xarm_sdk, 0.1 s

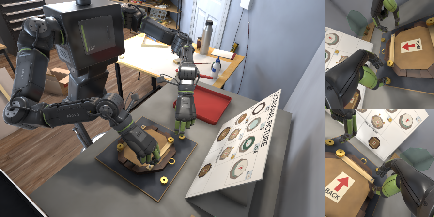R 586 -188 88, 1 0 -100, 96 28 1, 33, tips 15 23 124, 24 71 125, 6 71 125, -10 40 66, -21 39 59. L 581 1 86, 0 0 -100, -62 78 0, 33, tips 15 -23 124, 24 -71 125, 6 -71 125, -10 -40 66, -21 -39 60. Base. Camera 876 -457 632, -50 59 -64, 75 67 4
right.set_servo_cartesian([586.4, -188.2, 88.0, 179.7, 0.0, 106.0])
right.set_gripper_position(290)
right.move_thumb(15.0, 23.0, 124.3)
right.move_index(23.5, 70.6, 125.4)
right.move_middle(6.4, 70.9, 125.3)
right.move_ring(-10.0, 39.7, 66.3)
right.move_little(-21.4, 39.4, 59.1)
left.set_servo_cartesian([581.3, 0.8, 86.4, -180.0, 0.0, -141.5])
left.set_gripper_position(295)
left.move_thumb(14.8, -22.7, 123.9)
left.move_index(23.7, -70.9, 125.2)
left.move_middle(5.9, -71.2, 125.3)
left.move_ring(-9.9, -40.3, 65.9)
left.move_little(-21.0, -39.0, 59.5)
base.move(0.0, 0.0, 0.0)

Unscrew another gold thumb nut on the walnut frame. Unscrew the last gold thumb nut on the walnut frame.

right.set_servo_cartesian([524.6, -196.0, 92.7, 180.1, -0.1, 93.9])
right.move_thumb(15.3, 22.6, 124.3)
right.move_index(23.5, 70.6, 125.5)
right.move_middle(6.4, 70.8, 125.3)
right.move_ring(-10.0, 39.8, 66.4)
right.move_little(-20.8, 39.6, 59.4)
left.set_servo_cartesian([580.0, -19.8, 93.0, -180.0, 0.0, -160.6])
left.set_gripper_position(300)
left.move_thumb(15.0, -23.0, 124.0)
left.move_index(23.8, -71.0, 125.2)
left.move_middle(5.9, -71.3, 125.3)
left.move_ring(-10.0, -40.2, 65.8)
left.move_little(-20.6, -39.1, 59.7)
base.move(-0.2, -0.1, 0.0)
